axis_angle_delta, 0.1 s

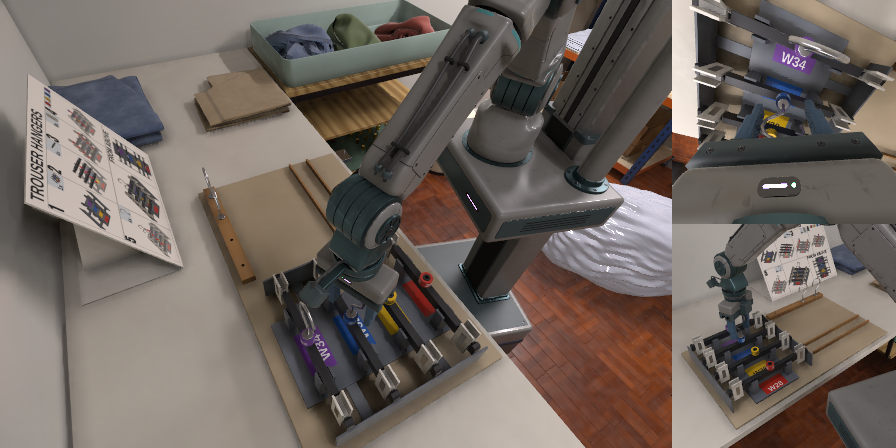R 501 354 120, -1 0 -100, 67 -74 0, 59. Base. Camera 602 630 647, -16 -64 -75, -98 20 4

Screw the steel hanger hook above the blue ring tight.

position: 0.0 0.0 -0.1; rotation: 0.00 0.00 1.00 32.0
base: 0.0 0.0 0.0
